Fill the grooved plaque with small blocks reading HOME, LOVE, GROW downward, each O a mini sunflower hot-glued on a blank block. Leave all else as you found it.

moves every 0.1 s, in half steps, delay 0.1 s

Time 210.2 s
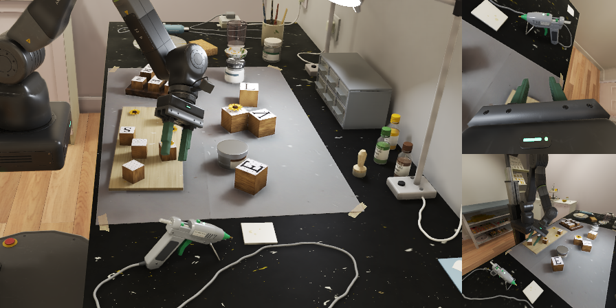C530 R476665535491574433430447451042e435546587

R487508614536500498500
R487506614536498498500
R488506615536498498500
R488506617538498497500
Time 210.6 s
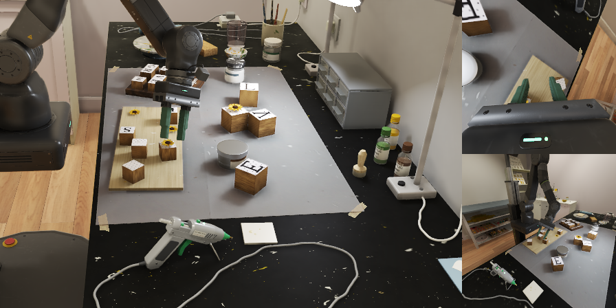C530 R473667560493589454430463439042e427540597

R489506618539496495500
R488504615539494495500
R488504615539494495500
R490508611537494495500
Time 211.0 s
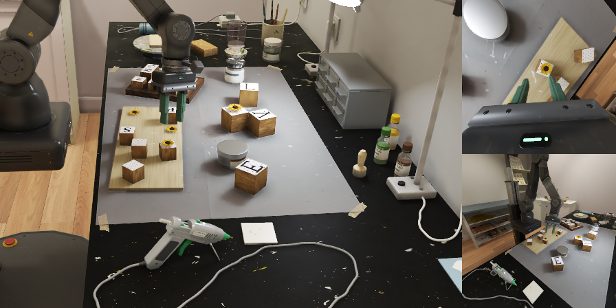C530 R471668585497598480432484429042e420536603

R491514605535494496500
R491524586522496499500
R494534563
R496536544
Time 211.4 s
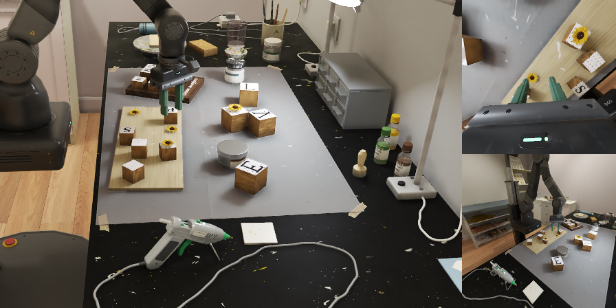C530 R469672605500600499434499425042e418536608

R496530529
R497518516
R497506507
R498500504501500498500
